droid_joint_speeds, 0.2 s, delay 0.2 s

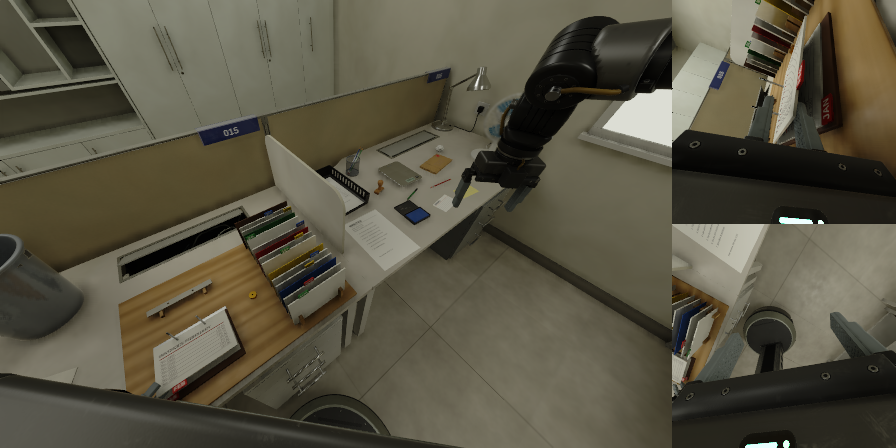R joints 125 28 -126 90 -72 31 147, 569 -285 428, 0 0 -100, 0 -100 0, 110. L joints -45 45 -36 73 67 46 -16, 160 475 63, 96 -26 -11, -15 -15 -98, 26. Torso joints 830. Base. Camera 130 10 776, 69 8 -72, 12 -99 0

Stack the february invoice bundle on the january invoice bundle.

[0.00, 0.00, 0.00, 0.00, 0.00, 0.00, 0.00, 0.00, -0.03, 0.00, 0.01, 0.01, 0.02, 0.01, 0.00, 0.52, 0.000, 0.000, 0.000, 0.00]
